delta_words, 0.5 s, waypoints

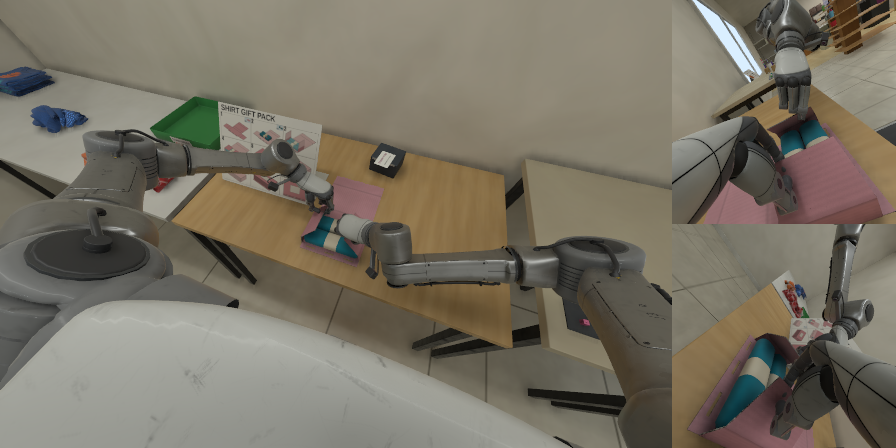R 44 613 367, 9 91 41, -87 -13 48, 1, tips 17 34 121, 20 54 125, 7 49 68, -11 47 60. L -44 615 456, 10 99 -13, -97 13 22, 1, tips 17 -35 121, 19 -55 125, 7 -48 68, -11 -47 60. Base. Head 21 56. Camera 706, 0 83 55, 100 0 0

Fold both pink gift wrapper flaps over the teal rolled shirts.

R down 3 ccw 1 tipleft 1 close 1t500504500i501491494m500500501r500499500 L down 2 ccw 1 tipright 1 close 1t500497500i502510493m500500500r500501500 B500500500
